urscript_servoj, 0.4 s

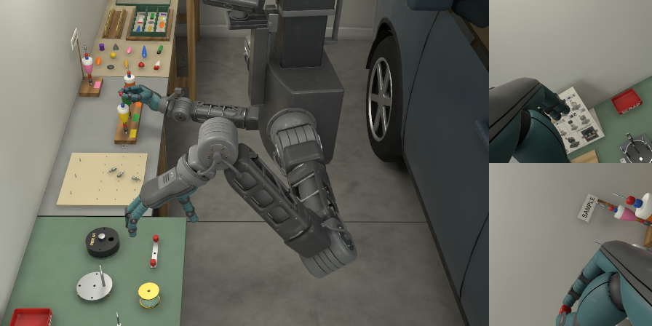R joints -19 8 23 105 -3 14 118, 499 -455 197, 89 37 27, 39 -92 0, 2, tips 16 34 125, 16 58 125, 7 44 66, -10 42 59. L joints -13 86 63 104 90 -104 10, 382 529 552, 0 0 -100, -100 0 0, 96, tips 15 12 123, 21 -106 124, 4 -106 125, -13 -107 122. Torso joints 451. Base. Camera 375 1339 1389, -14 -75 -65, -99 15 4
servoj([-0.3377, 0.1384, 0.3959, 1.8248, -0.0553, 0.2436, 2.0519]) # right
rq_move(249) # right
set_thumb([0.016, 0.034, 0.125]) # right
set_index([0.016, 0.058, 0.125]) # right
set_middle([0.007, 0.044, 0.066]) # right
set_ring([-0.010, 0.042, 0.059]) # right
servoj([-0.2212, 1.4970, 1.0999, 1.8088, 1.5786, -1.8071, 0.1761]) # left
rq_move(0) # left
set_thumb([0.015, 0.012, 0.123]) # left
set_index([0.021, -0.106, 0.124]) # left
set_middle([0.004, -0.106, 0.125]) # left
set_ring([-0.013, -0.107, 0.122]) # left
set_torso([0.451])
set_base([0.000, 0.000, 0.0000])

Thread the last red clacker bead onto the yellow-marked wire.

servoj([-0.3361, 0.1383, 0.3957, 1.8199, -0.0553, 0.2474, 2.0505]) # right
rq_move(255) # right
set_thumb([0.016, 0.040, 0.123]) # right
set_index([0.017, 0.053, 0.124]) # right
set_base([0.000, 0.000, 0.0001])
